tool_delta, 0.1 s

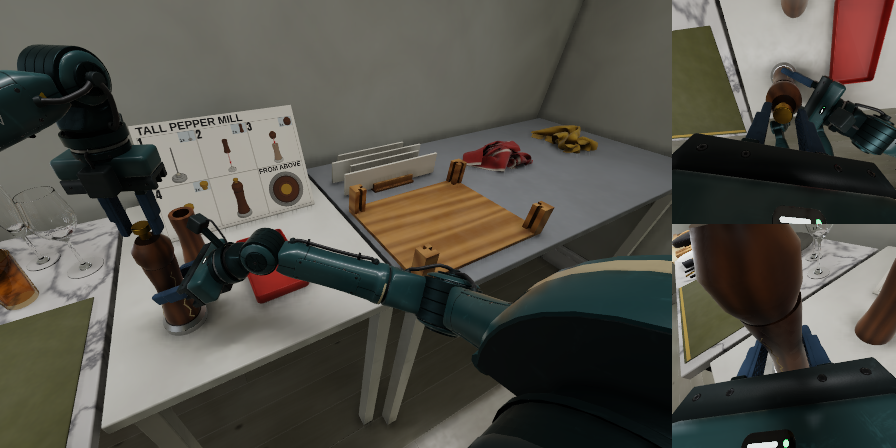R -304 416 363, -90 44 3, 4 0 100, 45. L -300 276 361, 0 100 0, 99 0 13, 34. Base. Camera 510, 0 60 80, 100 0 0

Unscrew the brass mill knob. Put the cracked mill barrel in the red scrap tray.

R500500500500500500490 L500501500500499506500 B500500500
